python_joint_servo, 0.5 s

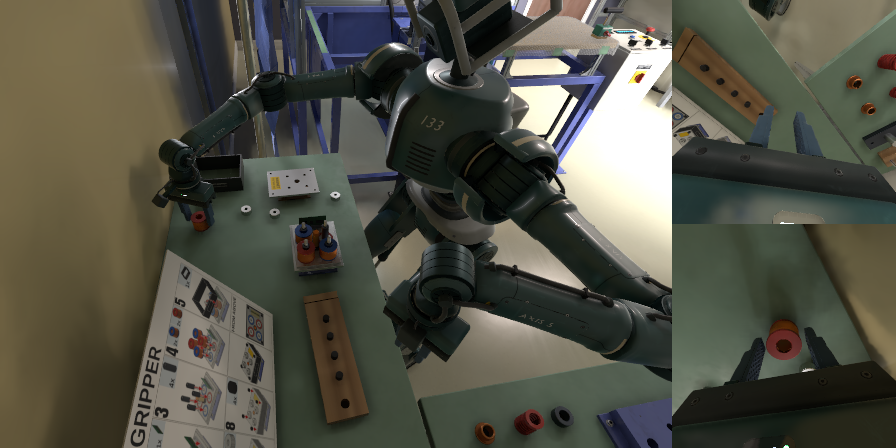R joints 82 25 -92 56 -93 81 -21, 601 -209 31, 0 1 -100, 78 -62 0, 56. L joints 125 88 -113 126 98 -99 61, 322 371 181, 0 0 -100, -39 92 0, 29. Torso joints 355. Base. Camera 554 527 728, -31 -61 -73, -91 41 4
right.servo_j([1.426, 0.444, -1.612, 0.970, -1.615, 1.406, -0.370])
right.gripper.move(0.056)
left.servo_j([2.178, 1.544, -1.971, 2.204, 1.702, -1.727, 1.071])
left.gripper.move(0.029)
torso.move(0.355)
base.move(0.000, 0.000, 0.000)

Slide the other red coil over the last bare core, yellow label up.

right.servo_j([1.424, 0.441, -1.612, 0.963, -1.615, 1.405, -0.382])
right.gripper.move(0.018)
